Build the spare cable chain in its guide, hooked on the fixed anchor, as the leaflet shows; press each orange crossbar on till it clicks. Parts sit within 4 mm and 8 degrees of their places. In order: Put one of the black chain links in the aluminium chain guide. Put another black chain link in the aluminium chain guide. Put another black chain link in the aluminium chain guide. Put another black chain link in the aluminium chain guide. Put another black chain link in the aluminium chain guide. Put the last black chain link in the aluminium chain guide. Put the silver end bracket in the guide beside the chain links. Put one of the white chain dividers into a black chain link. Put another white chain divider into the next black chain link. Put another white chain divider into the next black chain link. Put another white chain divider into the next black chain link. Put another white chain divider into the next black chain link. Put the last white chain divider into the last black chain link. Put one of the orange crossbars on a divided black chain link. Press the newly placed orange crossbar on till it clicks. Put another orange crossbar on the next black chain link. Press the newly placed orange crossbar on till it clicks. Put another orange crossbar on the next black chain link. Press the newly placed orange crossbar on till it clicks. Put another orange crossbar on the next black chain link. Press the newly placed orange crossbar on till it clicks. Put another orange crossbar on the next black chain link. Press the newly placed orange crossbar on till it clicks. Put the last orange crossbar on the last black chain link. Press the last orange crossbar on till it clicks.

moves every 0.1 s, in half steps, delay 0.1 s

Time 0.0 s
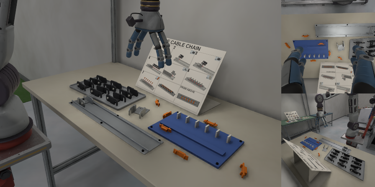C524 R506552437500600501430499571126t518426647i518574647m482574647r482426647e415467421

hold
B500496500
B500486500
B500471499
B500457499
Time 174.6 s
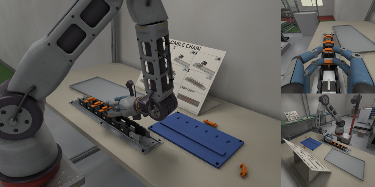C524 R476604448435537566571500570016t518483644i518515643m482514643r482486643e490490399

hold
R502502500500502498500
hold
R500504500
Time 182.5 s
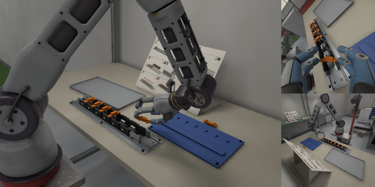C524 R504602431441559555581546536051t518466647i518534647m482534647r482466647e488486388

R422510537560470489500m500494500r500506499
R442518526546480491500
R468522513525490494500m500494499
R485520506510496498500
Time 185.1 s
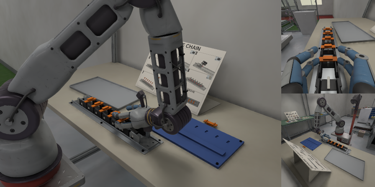C524 R486610438436538567572500569051t518466647i518534647m482533646r482468646e498495392

hold
Rr500504500
Rm500495499
Rt500496500i500504500m500499500r500500499
Rt500493500i500507500m500504500r500495500
Rm500505500r500494500
Rm500505500r500494500
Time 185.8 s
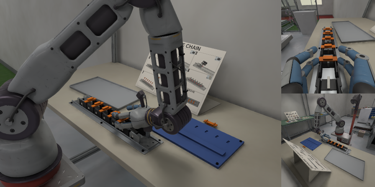C524 R486610438436538567572500569057t518463647i518536647m482534647r482466646e498495392

Rm500505500r500495500
Rr500497500
R500490500
R500476500t500501500i500499500m500499500r500501500
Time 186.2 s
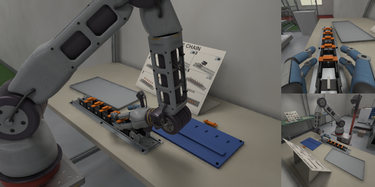C524 R486610438436538567572500569065t518460647i518540647m482540647r482460647e498495392

R500472500t500504500i500496500m500495500r500504500
R502476500t500508500i500492500m500492500r500508500
R502486502t500510500i500490500m500489500r500511500
Rt500511500i500488500m500488500r500512500
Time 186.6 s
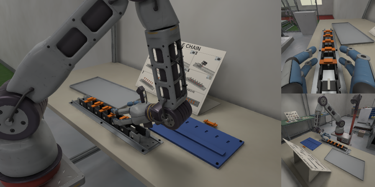C524 R486605438436538567572500569058t518463647i518537647m482537647r482463647e494492391

R500500500t500505499i500493499m500493499r500507499
Rt500501500i500499500m500499500r500501500
Rt500502500i500499500m500498500r500502500
Ri500496499m500495499r500504499
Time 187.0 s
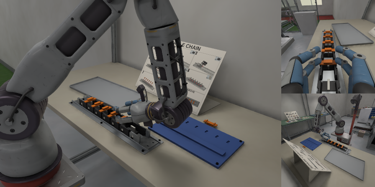C524 R486604438436538567572500569040t518472646i518528646m482527646r482472646e494491391

Rt500515496i500479494m500479494r500521494
Rt500501500i500499500m500499500r500501500
Rt500499500i500502501r500497501
R500506500500498500500t500494502
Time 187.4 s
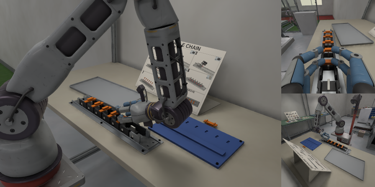C524 R486604438436538567572500569023t518479645i518518644m482517645r482482645e494491391

R500512500t500498501r500496501
R500516500
R500516500
R500516500
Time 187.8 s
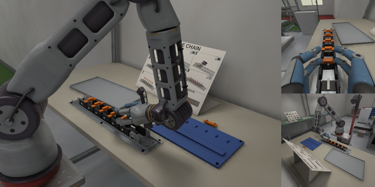C524 R486607438435538566571500570033t518475647i518524646m482524646r482475646e495493391

R500516500
R500516500
hold
Rr500499501
Rm500499501
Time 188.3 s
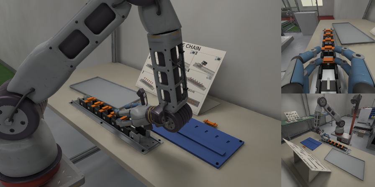C524 R486608438435536566571500570033t518475647i518524646m482525646r482476646e497494392

hold
R500506500
R500492500
R512470504492502499500r500499501
R527450506484506502500i500501500m500501500
R559454513465516501500t500496500i500505501m500504500r500496500
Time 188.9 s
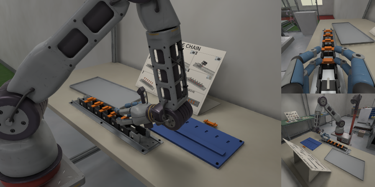C524 R487605439435538566572501570033t518475647i518524646m482524647r482475647e494492391

R592472520447526502500t500493500i500508501m500508500r500493500
R617486528437534501500t500490500i500511501m500510500r500490500
R629496530433540500500t500489500i500512500m500512500r500489500
R633498528436548496500t500490500i500510500m500510500r500490500
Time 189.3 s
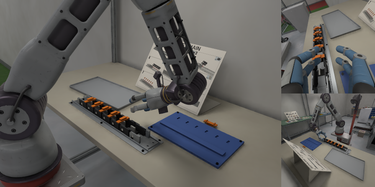C524 R504599442445559559582523553046t518469647i518531647m482531647r482469647e485484393

R636502527438554493500t500494500
R636502525441558489500
R636504523443562487500
R636502523450564484500
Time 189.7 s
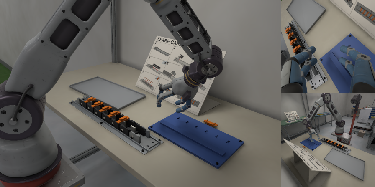C524 R533600447466584543594534507065t518460647i518540647m482540647r482460647e485485398

R636504521455566479500
R631506518459564476500
R621510516465560475500
R593524512475548478500
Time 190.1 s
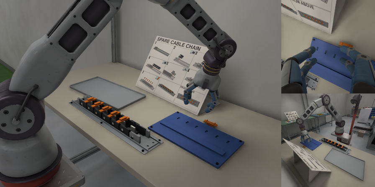C524 R561600451493597522588517455065t518459647i518540647m482540647r482459647e490492406

R560540507486532484500
R530554503493516491500
R510560500
R500552500
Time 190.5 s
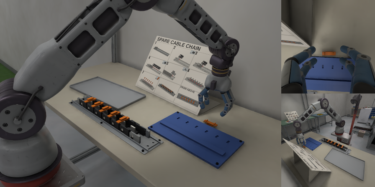C524 R576607453507599510574501433065t518459647i518540647m482540647r482459647e495499411

R498536500
R500518500
hold
R500502498
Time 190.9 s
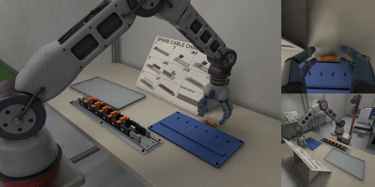C524 R576615453508599510574501433065t518459647i518540647m482540647r482459647e498502413

hold
hold
R500506500
R500514500
R500520500500502500500
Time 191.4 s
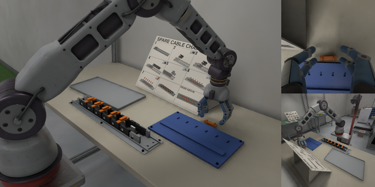C524 R576616452508599510574501433065t518459647i518540647m482540647r482459647e498503413

R500520500t500501500i500499500m500499500r500501500
R500516500t500504500i500496500m500496500r500504500
R500510500t500505500i500495500m500495500r500505500
Rt500505500i500495500m500495500r500505500
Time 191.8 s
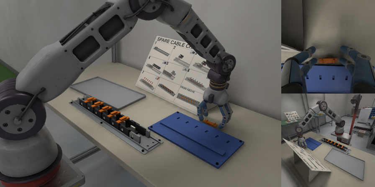C524 R576620452508599509574501432063t518461647i518540647m482540647r482460647e499504413

Rt500502499i500498499m500498499r500502499
Rt500510498i500486497m500486497r500514497
Rt500502500i500498500m500498500r500502500
Rt500506500i500491499m500490499r500510499
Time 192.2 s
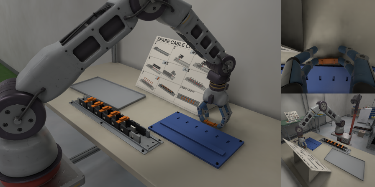C524 R576620452508599510574501432051t518466646i518533646m482534646r482465646e499505413

Rt500496501i500505501m500499500r500501500
R500490500m500499500
R500476500r500501500
R498456500500496502500r500502500
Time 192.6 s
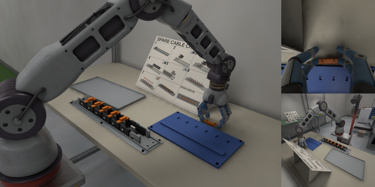C524 R576620452508599510574501432048t518468646i518531646m482535647r482465647e499504413

R496442497501492504500
R488444496509476509500m500498500r500503500
R481460493518458515500
R471480490525442520500m500497500
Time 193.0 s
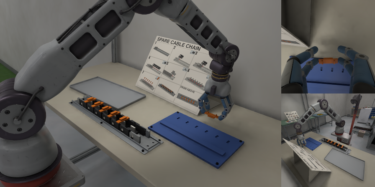C524 R575609452504599512579504438051t518466647i518533646m482535647r482465647e496500411

R466490487533434521500
R464496486541430520500r500503499
R464498484546430517500
R464498482553432512500m500496499r500504499
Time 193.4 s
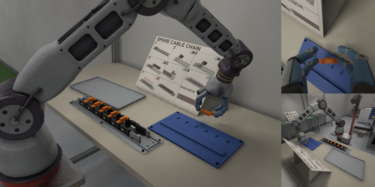C524 R568606450481593531595525482051t518466647i518534646m482535647r482465647e500501404

R463498480557434509500
R465498478560438507500
R465498477562444503500
R467504477562452501500m500496499
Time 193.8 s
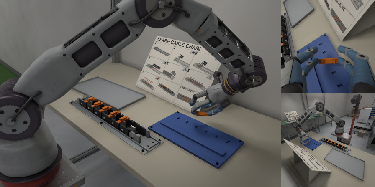C524 R559605447457575549589526538051t518466647i518534646m482535647r482466646e507508398

R471512479559460499500r500504500
R480526485545472499500m500495499
R489536490526484500500
R494538497512492500500r500505500
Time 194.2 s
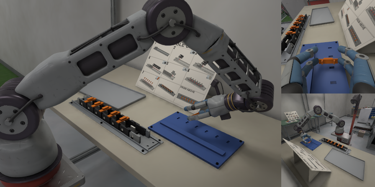C524 R553606443441554561573504568051t518466647i518534646m482534646r482465647e514516393

R498530498m500495500
R500518498r500505499
hold
Rr500506499
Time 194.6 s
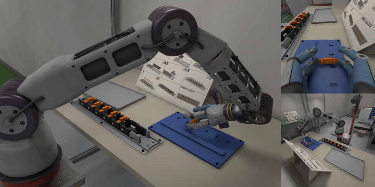C524 R552612442439550561571500570051t518466647i518534646m482534647r482465647e517522393

hold
hold
R500504502
R500508500m500494499
R500510500
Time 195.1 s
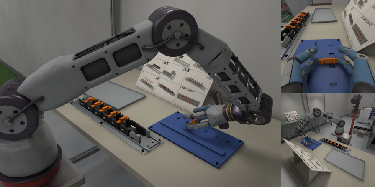C524 R552613442439550561571500570051t518466647i518534646m482534647r482466647e517522393

R500510500r500506499
R500512500
R500512500m500494499
R500508500
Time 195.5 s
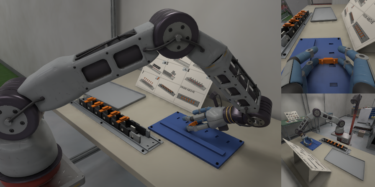C524 R552615442439550561571500570051t518466647i518534646m482534647r482466647e517523393

R500500500
hold
Rm500494499
hold
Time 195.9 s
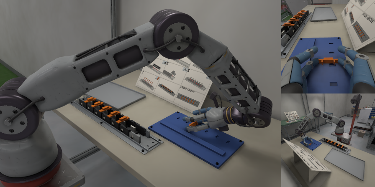C524 R553615442439550561571500570051t518466647i518534646m482534646r482466647e517523393

hold
Rr500507499
Rm500493500
hold
R500502498
R503504496t500499500i500501500m500494499r500506499
R505504497t500496500i500505500m500498499r500502499
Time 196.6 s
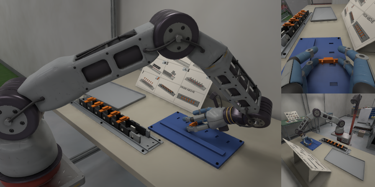C524 R553615442439550561571500570052t518466647i518534646m482534647r482466646e518524393

R502502498t500492500i500508500m500502499r500497500
Rt500491500i500509500m500506500r500493500
Ri500507500m500508500r500492500
Rm500509500r500492500
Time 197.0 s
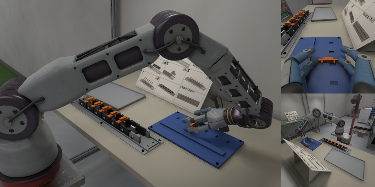C524 R553616442439550561571500570067t518458647i518541646m482536646r482462646e518524392

Rm500509500r500494500
Rm500508500r500497500
Rm500507500
R500492500
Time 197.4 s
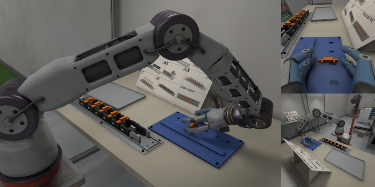C524 R553616442439550561571500570072t518456647i518544646m482544646r482456646e518524392

R500480500
R500462502496500497500m500499500
R497450504491500493500t500501500i500499500m500499500r500501500
R495452505479500479500t500503500i500497500m500495500r500503500
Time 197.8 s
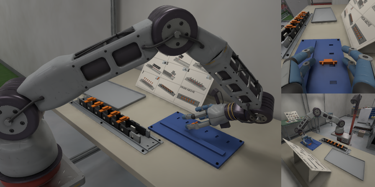C524 R553610442440552561571500570072t518456647i518544646m482547646r482456646e516521392

R493466507467500465500m500494500
R488482510454500455500t500504500i500493500m500493500r500507500
R488496512445500447500t500501500i500499500m500499500r500501500
R488504512444500445500m500499500
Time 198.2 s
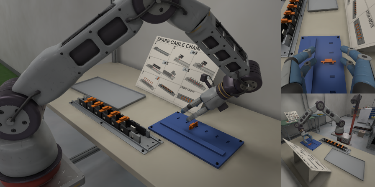C524 R552605443457579543571500570064t518460647i518539646m482541646r482460646e504504396

R490510511447500448500
R493518507460500458500r500499500
R495528505472498471500
R497530504484500485500
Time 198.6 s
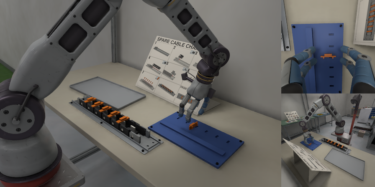C524 R551609444487598514571499570065t518460647i518541646m482541646r482459646e489491405

R500526502
R500516500498500498500
hold
hold
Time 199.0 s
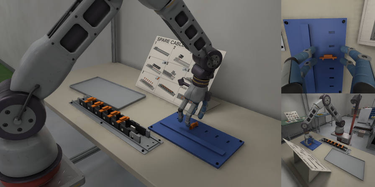C524 R551613444492599509571500570065t518460647i518541646m482541646r482459646e488491408

hold
R500504500494500497500
R498506500491500493500
R498510502487500490500
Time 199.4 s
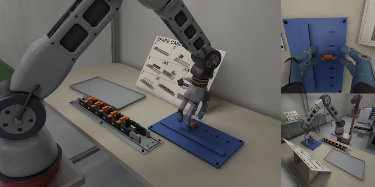C524 R551614444493600506571500570065t518460647i518541646m482541646r482459646e488491408

R498512502488502488500
R499516504
R500514500t500502500i500498500m500498500r500502500
R500512500t500505500i500495500m500495500r500505500
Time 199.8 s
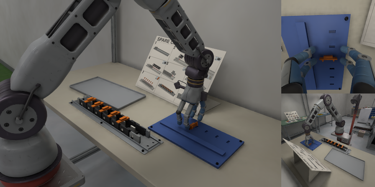C524 R551616444499600500572500570065t518460647i518541646m482541646r482459646e487491411

R500506500
R500502500t500505500i500495500m500495500r500505500
Ri500496500m500496500r500504500
Rt500511498i500484497m500484497r500516497
